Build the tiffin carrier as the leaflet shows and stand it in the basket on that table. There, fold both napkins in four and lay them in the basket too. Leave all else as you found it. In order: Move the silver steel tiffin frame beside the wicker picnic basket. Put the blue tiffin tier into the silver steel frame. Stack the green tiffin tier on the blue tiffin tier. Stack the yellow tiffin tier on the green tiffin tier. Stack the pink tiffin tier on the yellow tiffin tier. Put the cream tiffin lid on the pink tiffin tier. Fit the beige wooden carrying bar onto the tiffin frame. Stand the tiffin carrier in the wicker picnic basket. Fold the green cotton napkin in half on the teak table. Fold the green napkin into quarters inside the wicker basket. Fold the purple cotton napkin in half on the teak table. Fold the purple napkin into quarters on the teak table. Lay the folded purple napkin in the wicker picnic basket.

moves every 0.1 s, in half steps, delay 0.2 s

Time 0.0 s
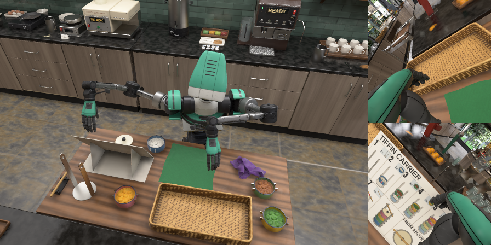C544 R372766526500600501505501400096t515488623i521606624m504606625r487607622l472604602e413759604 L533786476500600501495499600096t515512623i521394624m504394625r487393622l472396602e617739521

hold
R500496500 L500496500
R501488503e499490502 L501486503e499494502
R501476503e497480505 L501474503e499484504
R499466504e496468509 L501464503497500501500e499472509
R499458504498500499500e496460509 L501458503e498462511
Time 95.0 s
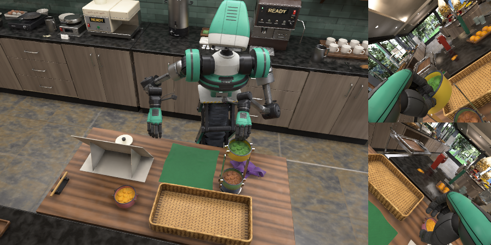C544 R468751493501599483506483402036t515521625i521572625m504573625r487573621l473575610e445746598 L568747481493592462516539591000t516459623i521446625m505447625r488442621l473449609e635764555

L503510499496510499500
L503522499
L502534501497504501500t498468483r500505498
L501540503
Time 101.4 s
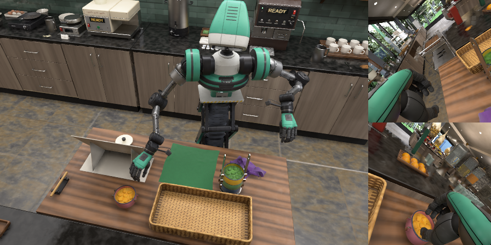C544 R442796451479595476442468425028t515526625i521569625m504568625r487569621l472571610e461759568 L639759496498597475504525597028t515475624i521431625m505432625r487431621l472429609e684735603

R466566501495530504500 L601468533508490498500
R471556504495526504500 L595472531508490498500
R477544506495520504500 L577478526508492498500
R484532506496514502500 L555484518506494499500
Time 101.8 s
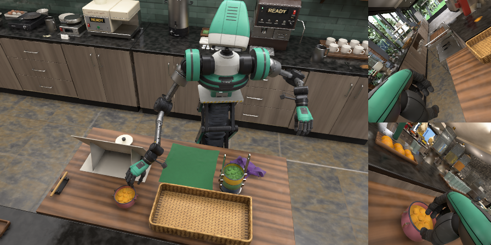C544 R434809451472593477429464440028t515526625i521569625m504568625r487569621l472571610e469762562 L659753502500598480497520598028t515475624i521431625m505432625r487431621l472429609e681740612

R492516502 L529492510
R497506501
hold
hold
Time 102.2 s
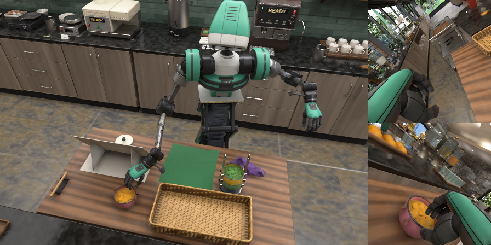C544 R432814452470593477425462445028t515526625i521569625m504568625r487569621l472571610e471763561 L667751505501598482495518598028t515475624i521431625m505432625r487431621l472429609e680741613

hold
R506510492
R510524485
R510534490
R505534496500498500500
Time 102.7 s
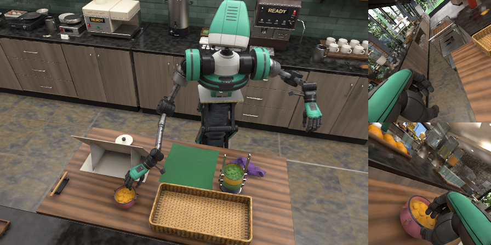C544 R433816450470593478426462445028t515526625i521569625m504568625r487569621l472571610e473763559 L667751505501598482495518598028t515475624i521431625m505432625r487431621l472429609e680741613

R500522500
hold
hold
hold
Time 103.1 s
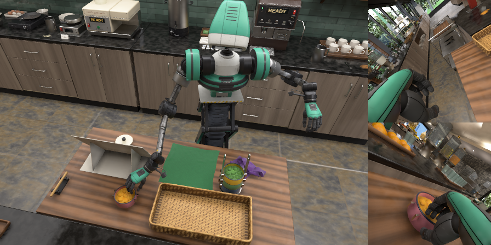C544 R433821449470593477426462444028t515526625i521569625m504568625r487569621l472571610e475763557 L667751505501598483495517598028t515475624i521431625m505432625r487431621l472429609e680741613

Rt500506500i500496500m500495500r500496500l500495500
hold
Rt500506500i500495500m500495500r500496500l500495500
Rt500505500i500495500m500495500r500496500l500494500
Rt500505500i500495500m500495500r500496500l500494500
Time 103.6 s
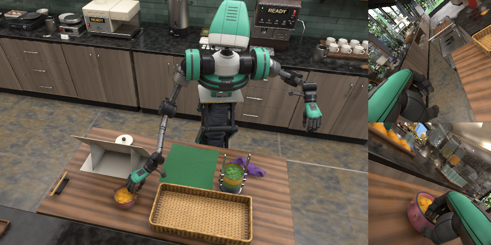C544 R433821449470593477426462444018t515531625i521565625m504563625r487565621l472566610e475763557 L667751505501598483495517598028t515475624i521431625m505432625r487431621l472429609e680741613

Rt500505500i500495500m500495500r500496500l500494500
Rt500505500i500495500m500494500r500496500l500494500
Rt500505500i500495500m500494500r500496500l500494500
Rt500500499i500495500m500494500r500495500l500494499
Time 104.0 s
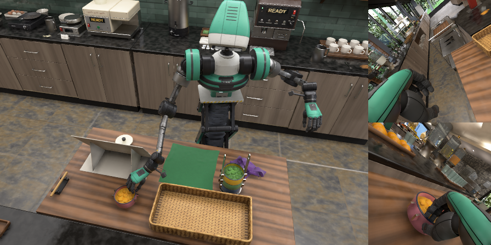C544 R433821450470593477426462444007t515536625i521559625m504557626r487560621l472559610e475763557 L667751505501598483495517598028t515475624i521431625m505432625r487431621l472429609e680741613

Rt500500499i500495500m500495499r500495500
Rt500510497i500496499m500498499r500499500l500497500
Rt502527490i499490495m500495497r501497499
Rt505540480i499483491m501492495r501495498
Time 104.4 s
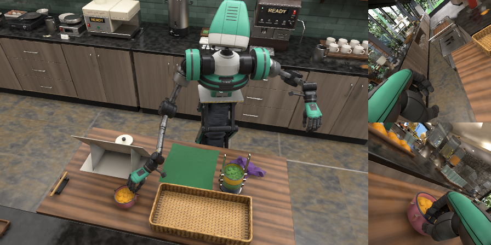C544 R433820449470593477426462444002t515536625i521554626m504553626r487557622l472553609e475763557 L667751505501598483495518598028t515475624i521431625m505432625r487431621l472429609e680741613

Rt505541476i499479489m501489494r501494497
Rt505539478r500493497
hold
Ri499477488
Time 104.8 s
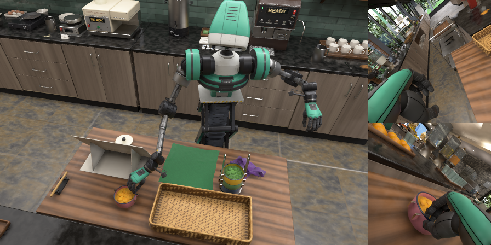C544 R433821450470593478426462444000t516541624i520555625m504553625r488557621l472552610e475763557 L667751505501598483495517598028t515475624i521431625m505432625r487431621l472429609e680741613

Rt504537478r501495498
hold
R500486500
R500460500
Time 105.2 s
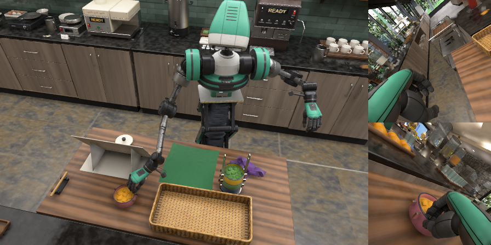C544 R433821449470593478426463444000t517542624i520556626m504553625r487556621l472552610e475763557 L667751505501598483495517598028t515475624i521431625m505432625r487431621l472429609e680741613

R504432498
R514414497t502536479i499475487
R539416495500498500500
R572428493500496500500e502502504
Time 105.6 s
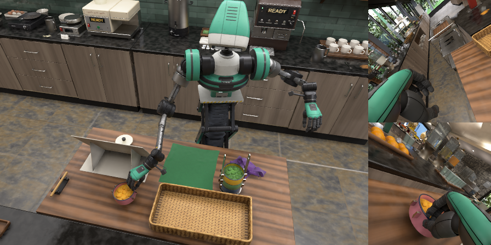C544 R435809449470593478426463444000t517542624i520557626m504553625r488555621l472552610e472763560 L667751505501598483495517598028t515475624i521431625m505432625r487431621l472429609e680741613

R596442490500494500500e514506497
R604448489501494503500e524508490
R606450490501494503500e530510484
R606448490500494500500e533506479
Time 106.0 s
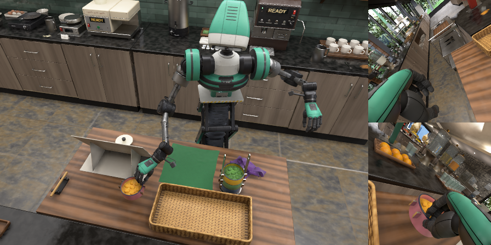C544 R452796448471593477428463442000t517542624i521557626m504553625r488555621l472552610e474764560 L667751505501598483495517598028t515475624i521431625m505432625r487431621l472429609e680741613

R607448488500494500500e539504475
R606448490500494500500e541502472
R606450490500494500500e542500470
R606450490500494500500t501536479r501495498
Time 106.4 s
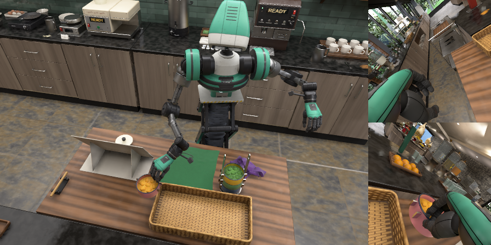C544 R474786446472593475430463439000t517542624i521557626m504553625r488555621l472552610e482765555 L667751505501598483495517598028t515475624i521431625m505432625r487431621l472429609e680741613

R604448489499494502500
R606450490500494500500
R605450492500494500500
R605450492500494500500e543474459
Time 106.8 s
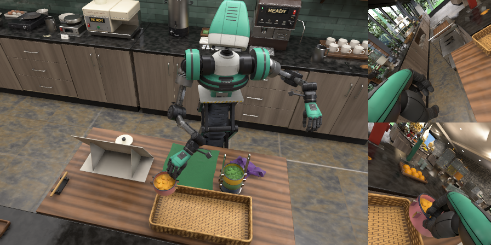C544 R496776444473593474433463436000t517542624i521557626m504553625r488555621l472552610e492764548 L667751505501598483495517598028t515475624i521431625m505432625r487431621l472429609e680741613

R603448490499494502500t500535480e536466454
R603448490500494500500e546464457
R605452492500494500500 L500500500
R605450492500494500500
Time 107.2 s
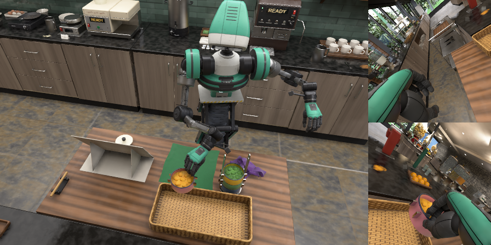C544 R518766442474593473435463433000t517542624i521557626m504553625r488555621l472552610e501758540 L667751505501598483495517598028t515475624i521431625m505432625r487431621l472429609e680741613

R605450492500494500500
R607448493500494500500e561450467
R604448493499494502500e546436461
R599450493499494502500e540424459
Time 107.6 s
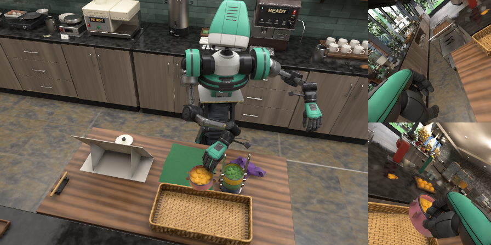C544 R540756440475593472438463431000t517542624i521557626m504553625r488555621l472552610e515750533 L667751505501598483495517598028t515475624i521431625m505432625r487431621l472429609e680741613

R585456493500494500500e536428469
R565466496e531442480
R540478498e520462489
R517488500498498499500
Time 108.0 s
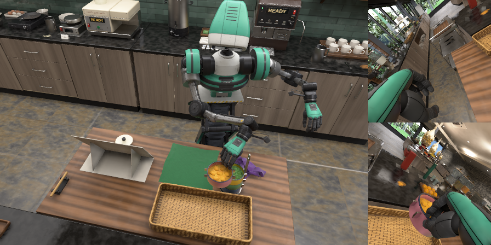C544 R557747438475593472441462429000t517542624i521557626m504553625r488555621l472552610e523735526 L667751505501598483495517598028t515475624i521431625m505432625r487431621l472429609e680741613

hold
Rt499535481i498474487
hold
hold
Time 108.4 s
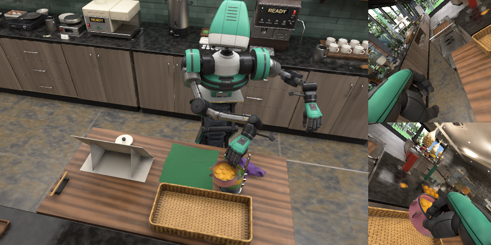C544 R560746438476593471441463428000t517542624i521556626m504553625r488555621l472552610e524733526 L667751505501598483495517598028t515475624i521431625m505432625r487431621l472429609e680741613

hold
B495503500
B487508500
B478513501
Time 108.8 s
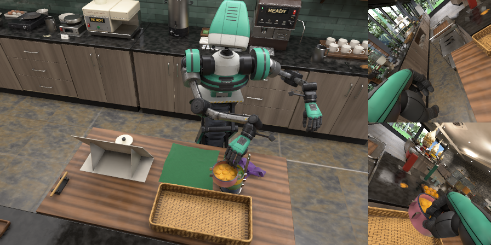C544 R560746438477593471441463428000t516541624i522556626m504553625r488555621l472552610e524733526 L667751505501598483495517598028t515475624i521431625m505432625r487431621l472429609e681741614

B471517501
B464521501
B460524501
B459525502
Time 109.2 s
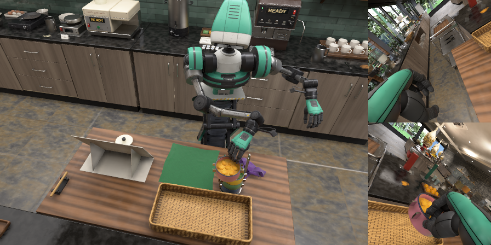C544 R566746450477593471441463428000t516541624i522556626m504553625r488555621l472552610e530733538 L673751517501598483494517598028t515475624i521431625m505432625r487431621l472429609e687741626

B460524501
B463522501
B468519501
B475515501
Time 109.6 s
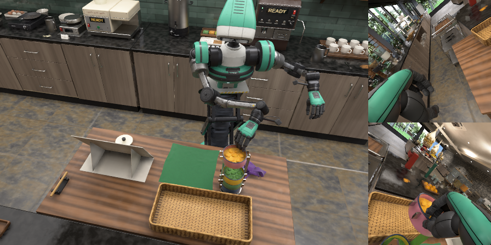C544 R576746468476593471442462428000t516541624i522556626m504553625r488555621l472552610e540733555 L683751535501598482494518598028t515475624i521431625m505432625r487431621l472429609e695741643

Rt498535480m501491496r500494497 B483510501
hold
hold
hold
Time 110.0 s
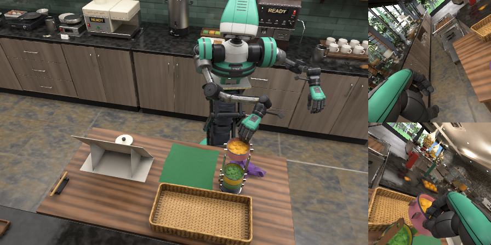C544 R581745477476593470442462428000t516541624i522556626m505553625r488556621l472552610e544733563 L688751544501598482494518598028t515475624i521431625m505432625r487431621l472429609e699741652

hold
hold
R503494507499500502500
hold
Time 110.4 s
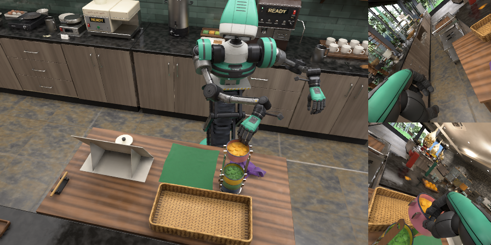C544 R580746475477593471442463428000t516541624i522556626m505553625r488556621l472552610e544733563 L687751542501598483494517598028t515475624i521431625m505432625r487431621l472429609e699741651

R500498500
hold
hold
hold
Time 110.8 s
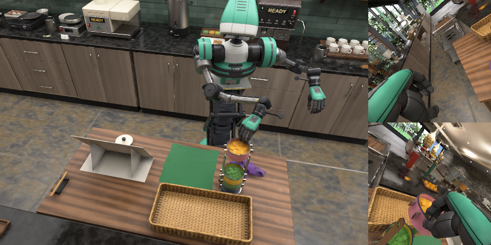C544 R580746475476593471442463428000t516541624i522556626m505553625r488556621l472552610e544733563 L687751543501598483494517598028t515475624i521431625m505432625r487431621l472429609e699741651

R501498503498496503500
R501500503497492505500e485504497
R500502500498490506500
R500502500498492506500e482498495
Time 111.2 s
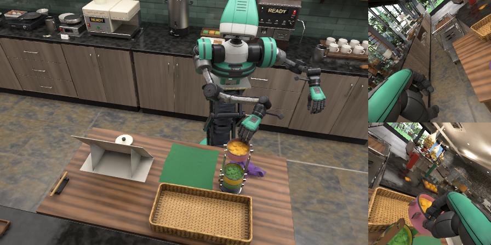C544 R580746475476592470444461427000t516541624i522556626m505553625r488556621l472552610e543734562 L687751543501598483494517598028t515475624i521431625m505432625r487431621l472429609e699741651

R500514500498494503500e480498494
R500526500498496503500e481500496
R500534500i497474486r501493496e489506502
R501540503e495514507
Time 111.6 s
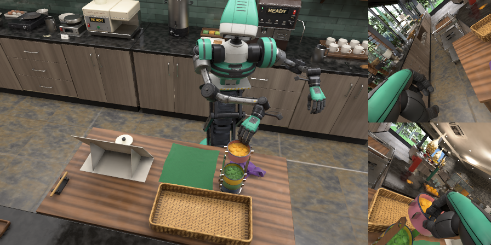C544 R580750475474591467449459424000t516541624i522556626m505553625r487556621l472552610e539734562 L687751543501598483494517598028t515475624i521431625m505432625r487431621l472429609e699741651

R501542503e497518508
R499544502e497518508
R499552502e499520509
R499562502e502522511
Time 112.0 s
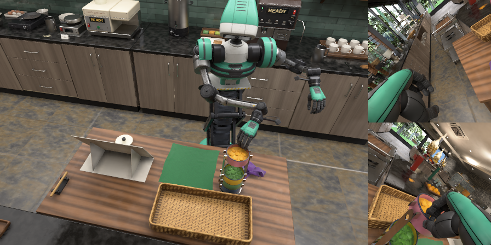C544 R581759475474591468450459424000t516541624i521556626m505553625r488556621l472552610e538737563 L687751543501598483494517598028t515475624i521431625m505432625r487431621l472429609e699741651

R501578503e502518511
R502584501e503512509
R500572500e501504506
R500552500e502500501
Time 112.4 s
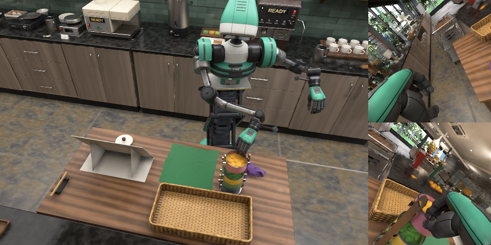C544 R581775475474591468450459424000t516541624i521556626m505553625r488556621l472552610e539741565 L687751543501598483494518598028t515475624i521431625m505432625r487431621l472429609e699741651

R499532502e501498498
R501522503e502498501
R499510502e500498500
R502502501t498534481
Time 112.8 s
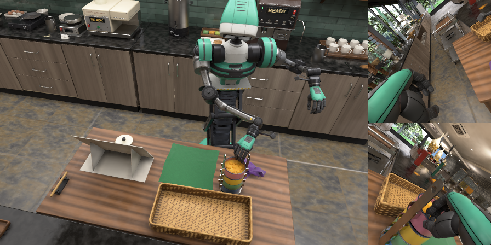C544 R580784475474591468450459424000t516541624i521556626m505553625r488556621l472552610e540741565 L687751543501598483494517598028t515475624i521431625m505432625r487431621l472429609e699741651

hold
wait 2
R500500500t498527487i498480490m500493496r501495498
Rt499509497i499493498m500498499r500498499
Rt500499500i500501500m500501500r500501500l500501500
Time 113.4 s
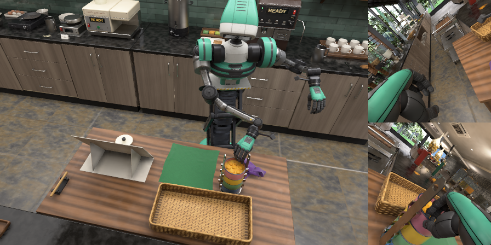C544 R580784475474591468450459424000t516541624i522556626m505553625r488556621l472552610e540740565 L687751543501598483494517598028t515475624i521431625m505432625r487431621l472429609e699741651

Rt500499500i499501500m500501500r500501500l500502500
Rt500498500i500502500m500502500r500502500l500503500
Ri500502500m500502500r500502500l500503500
Rt499494499i500505499m500505499r500505500l500506500
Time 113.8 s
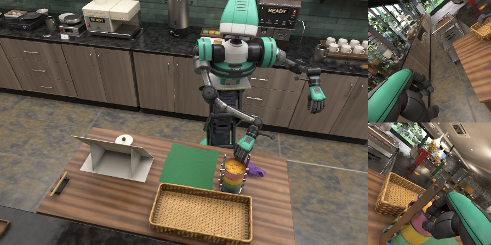C544 R581784475474591467450459424003t517539625i521559626m505555626r488558621l472553609e540740565 L687751543501598483494517598028t515475624i521431625m505432625r487431621l472429609e699741651

Rt499487499i500510499m500510500r500510500l500510500
Rt499487500i500510500m499512500r500510500l500514500
Rt499491500i500506500
Rt499497500i500501500r500502500l500507500
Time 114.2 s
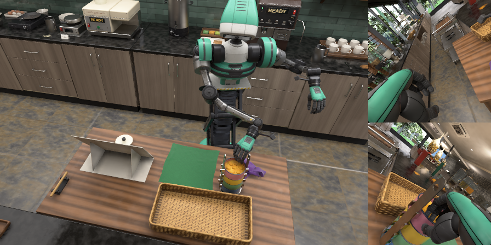C544 R581784475474591467450459424023t516528624i521568625m505564625r488567621l472564610e540740565 L687751543501598483494517598028t515475624i521431625m505432625r487431621l472429609e699741651

hold
hold
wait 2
R499476502 L484506502500506500500t500506500i500494500m499493500r500494500l500494500
R504452505 L467516502501512498500t500510500i500490500m499490500r500490500l500490500
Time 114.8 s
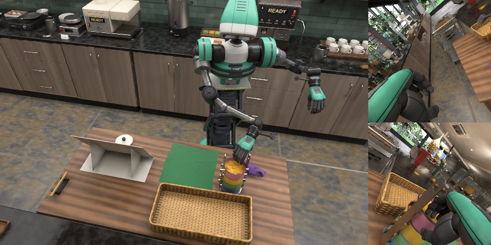C544 R581784475474591467450459424029t515525624i521569625m504569625r488569621l472571610e540740565 L687751543501598483494517598028t515475624i521431625m505432625r487431621l472429609e699741651

R516440523 L452526503501516498500
R530440545 L440532503501520498500m500495500
R540436561 L432536504503524499500
R544428566 L429536505504526498500
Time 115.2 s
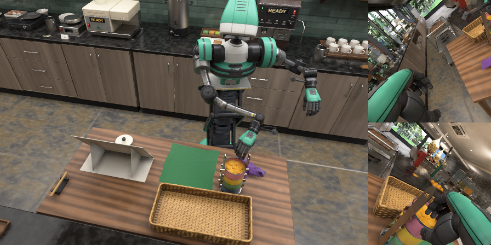C544 R584774480474591467450459424028t515525624i521569625m504569625r488569621l472571610e538739564 L678756543500599483505517598047t515484624i521422625m504422626r487422621l472420609e699742652

R534412550e507474490 L427538504502526497500
R521398529e508460484 L426538503501526498500
R509390511e504452483 L426538503503526499500
R502388504e506450485 L425538504503526499500
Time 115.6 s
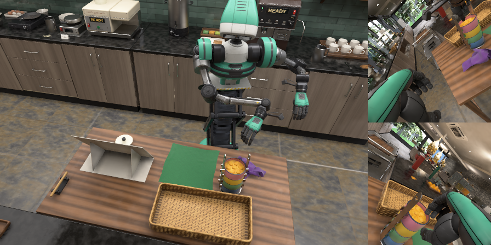C544 R591756490474591467450458424028t515525624i521569625m504569625r488569621l472571610e539735562 L663764544499599485523515596048t515485624i521421625m504421626r487421621l472419609e700740650

R493386503501498498500e497448483 L425536504501526498500
R488390504501496498500e485434480 L428536502501526498500
R480414508501494498500e455400474 L443530502503520499500
R469442510e441402479 L457522502502514501500
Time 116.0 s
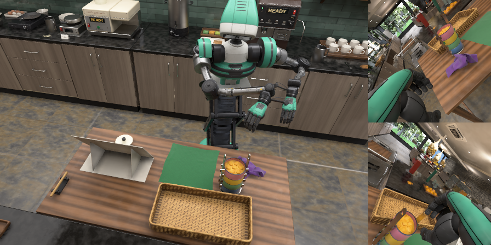C544 R590733492475591467450459423028t515525624i521569625m504569625r488569621l472571610e538723558 L647772545498599487541512590048t515485624i521421625m504421626r487421621l472419609e703735644

R462458513503496499500e446438490 L464516502500512500500
R465462512506494499500e455462496 L464516502500512500500
R449464518506490499500e432476500 L456524501501516498500
R420466528506486499500e402488506 L441532501503520499500
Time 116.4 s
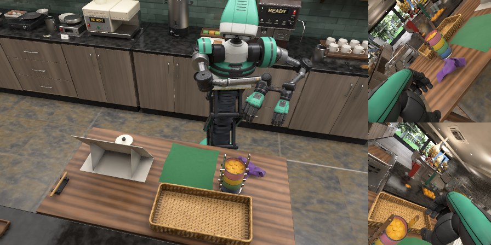C544 R583723494477592468453460421028t515525624i521569625m504569625r488569621l472571610e527708555 L639776546497599489550511586048t515485624i521421625m504421626r487421621l472419609e704735639

R399474535507482497500e379502517 L430534500501524498500
R389488538508482496500e370512530 L425538504501526498500
R388494537508482496500 L425536504501526498500
R391498539507480497500 L426538505504526498500
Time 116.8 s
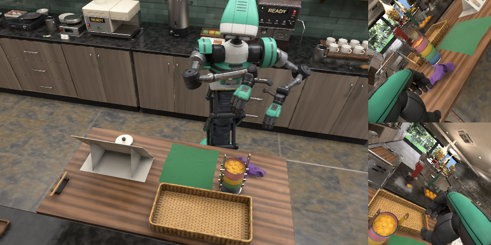C544 R565718501482593469463464414028t515525624i521569625m504569625r488569621l472571610e504708559 L625783546497599490564509576048t515485624i521421625m504421626r487421621l472419609e699745632

R394498539507480497500 L427538504504526498500
R394498539508482498500 L427538504501526498500
R392500538508482498500e390498594 L426538503501526498500
R391498539507480497500 L426538503501526498500
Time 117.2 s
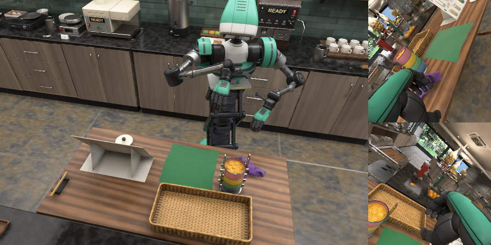C544 R543718509488595472474469408028t515525624i521569625m504569625r488569621l472571610e479711572 L609791547497600493577507563048t515485624i521421625m504421626r487421621l472419609e690756624

R391496539507480497500 L425538504503526499500
R391496539507480497500 L426538505503526499500
R392502538507482497500 L427538504503524499500
R395506537507482497500 L428536502501524498500
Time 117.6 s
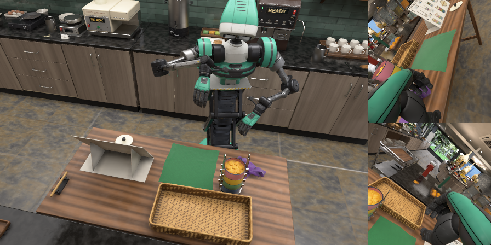C544 R520718518494597475488474404028t515525624i521569625m504569625r488569621l472571610e459709598 L593800548497600496588504547048t515485624i521421625m504421626r487421621l472419609e679763616

R398520537507482497500 L428536502501526498500
R401536535507482497500 L427538504501526498500
R415560529507486497500e500468614 L427538504502526497500
R431580523506490499500e506480584 L426538503501526498500
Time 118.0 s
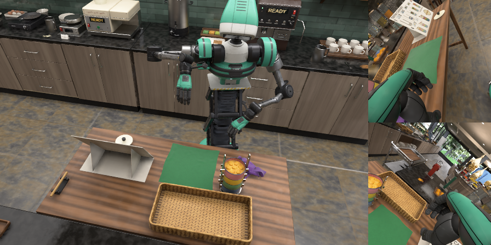C544 R499723526498598480500480402028t515525624i521569625m504569625r488569621l472571610e453700628 L578808549498600497595502530048t515485624i521421625m504421626r487421621l472419609e668767608

R451594515503492499500e507488553 L431534502503524499500
R470598509e505492532 L438532502503520499500
R487586505501498498500 L451524501501516498500
R496568502 L464518502500512500500
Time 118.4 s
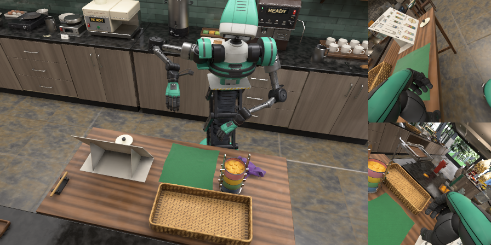C544 R489741529501598482506482402028t515525624i521569625m504569625r488569621l472571610e454697641 L564815550500600500599500513048t515485624i521421625m504421626r487421621l472419609e655768601

R500538500 L480510501500508500500
L493504500
hold
hold
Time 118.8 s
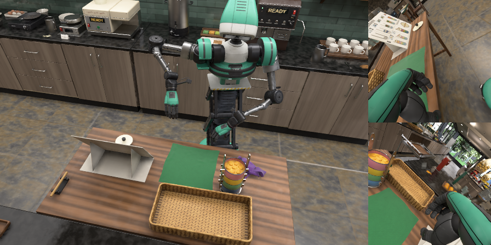C544 R488751530502598483506482402028t515525624i521569625m504569625r488569621l472571610e454697640 L558818550500600500600500506048t515485624i521421625m504421626r487421621l472419609e650768598

hold
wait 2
B500497499
B501492498
B501486496
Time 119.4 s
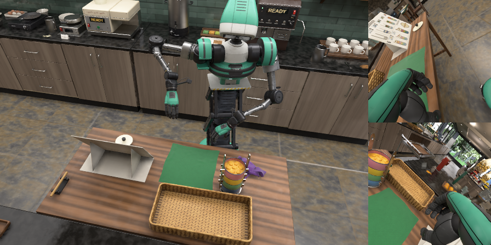C544 R488751530501598483506482402028t515525624i521569625m504569625r488569621l472571610e454697640 L558818550500600500600500506048t515485624i521421625m504421626r487421621l472419609e650768598

R493502500500500500500 B502481495
B502476494
B503471492
B503466491
